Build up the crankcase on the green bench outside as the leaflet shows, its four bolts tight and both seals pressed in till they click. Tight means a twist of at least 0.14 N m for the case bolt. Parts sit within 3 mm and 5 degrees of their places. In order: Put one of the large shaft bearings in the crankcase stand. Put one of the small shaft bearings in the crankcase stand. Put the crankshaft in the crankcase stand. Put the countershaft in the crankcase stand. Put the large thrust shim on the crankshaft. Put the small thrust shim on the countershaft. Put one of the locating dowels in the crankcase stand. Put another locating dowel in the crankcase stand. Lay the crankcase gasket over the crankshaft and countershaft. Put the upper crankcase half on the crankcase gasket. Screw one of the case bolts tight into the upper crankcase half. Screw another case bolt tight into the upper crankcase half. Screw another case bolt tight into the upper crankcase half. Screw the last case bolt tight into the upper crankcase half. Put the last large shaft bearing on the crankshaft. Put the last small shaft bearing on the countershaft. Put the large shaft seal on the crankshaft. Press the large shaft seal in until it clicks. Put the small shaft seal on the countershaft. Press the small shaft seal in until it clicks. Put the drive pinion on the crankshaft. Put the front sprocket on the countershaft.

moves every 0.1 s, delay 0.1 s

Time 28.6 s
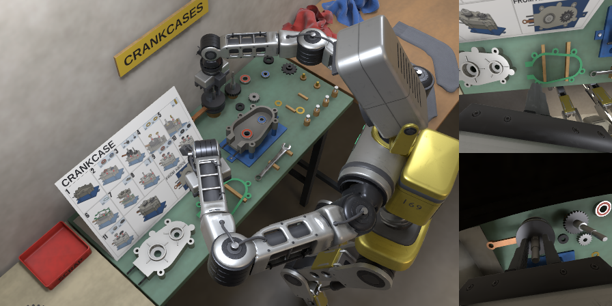C556 R487799510500600500565500576027e559741507 L487789412500600500586500551000e501725342

hold
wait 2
R500494500e500493500 Le500501500
R500487500
R500473500
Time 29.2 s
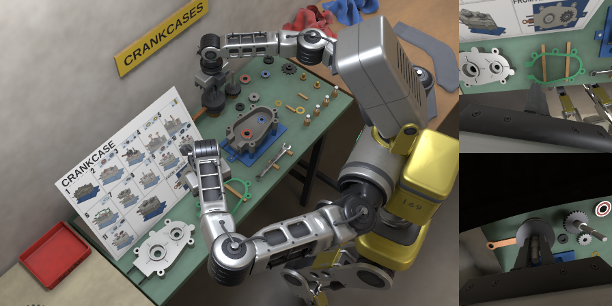C556 R487799511500600500565500576016e559740507 L487789412500600500586500551000e501725342

R501461498
R507459490
R515460481
R523467471
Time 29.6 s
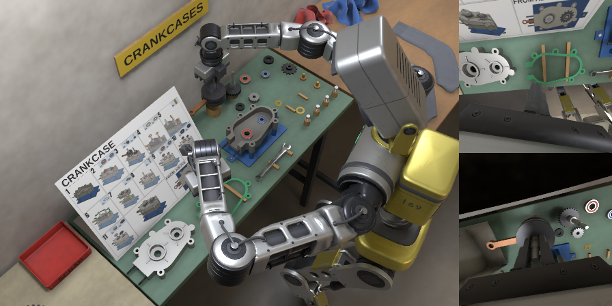C556 R488787509500600500565500576016e560733509 L487789412500600500586500551000e501725342

R529475464e520482521
R532482460e518485517
R532485460e516487513
R532489459e512490509
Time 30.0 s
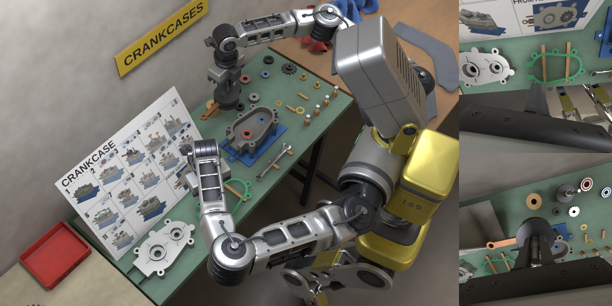C556 R500777495500600501565500576016e568726517 L487789412500600500586500551000e501725342

R530495462e508494506
R522507471e504501504
R514517481e501506503
R507517491e500506502
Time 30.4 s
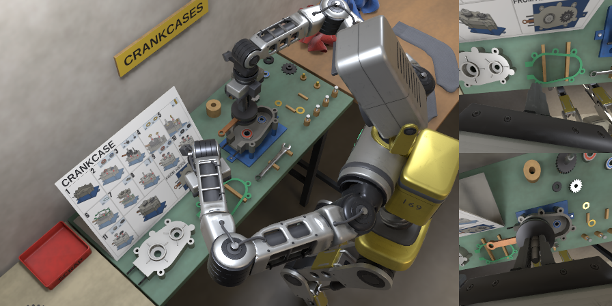C556 R512777479500600500565500576016e572724520 L487789412500600500586500551000e501725342

R502511497e500504501
R500503499
hold
hold
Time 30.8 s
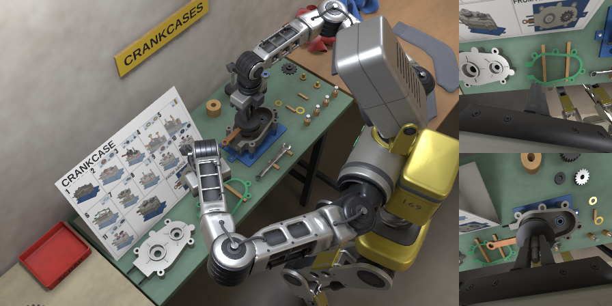C556 R514784477500600500565500576016e571727521 L487789412500600500586500551000e501725342

R500496500
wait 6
R501495499
hold
hold
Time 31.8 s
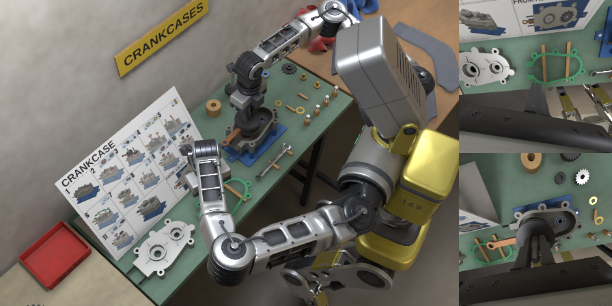C556 R514784477500600500565500576016e571727521 L487789412500600500586500551000e501725342

hold
R500497500
R500498500
R501499499
R501500499
R501501500
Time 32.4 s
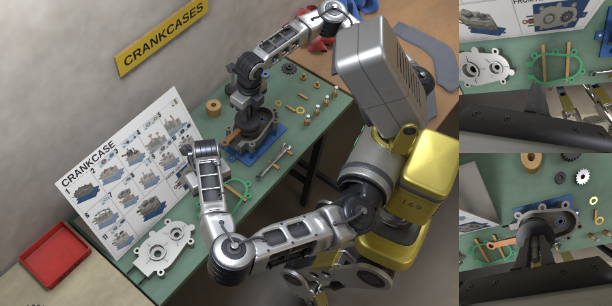C556 R514784477500600500565500576016e571727521 L487789412500600500586500551000e501725342

R500500500
R500498499
hold
hold
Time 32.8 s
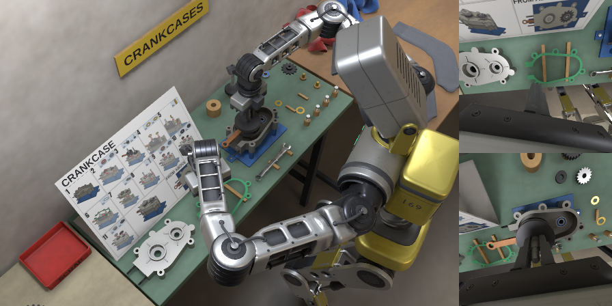C556 R514786477500600500565500576016e571728521 L487789412500600500586500551000e501725342

R500496500
R500497500
R500501500
R501505500
R501510499
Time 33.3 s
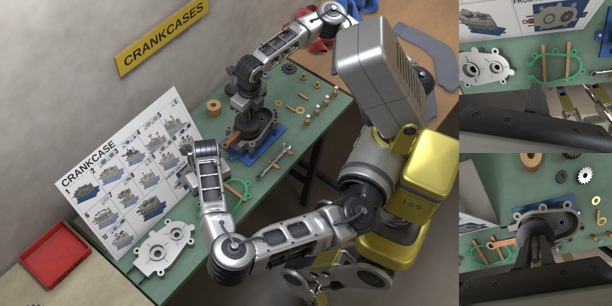C556 R514788477500600500565500576016e571728521 L487789412500600500586500551000e501725342

R500512500
R500510499
R500505500
hold
